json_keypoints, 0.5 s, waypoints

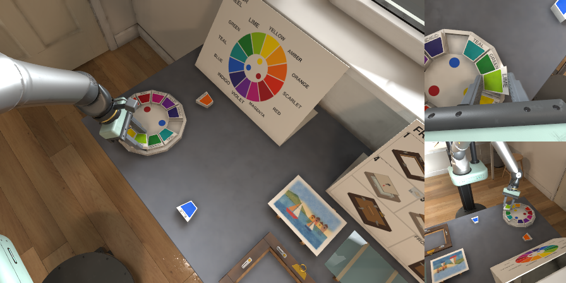R 532 194 63, 24 -37 -90, -71 -70 10, 42. Camera 457 -178 771, 29 30 -91, 76 -65 3
{"arm": {"points": [502.8, 239.1, 170.9, 553.9, 216.0, 60.3, 509.5, 172.6, 66.4]}}

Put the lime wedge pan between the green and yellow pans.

{"arm": {"points": [509.0, 254.6, 163.2, 551.6, 221.0, 53.0, 509.3, 190.5, 58.4]}}
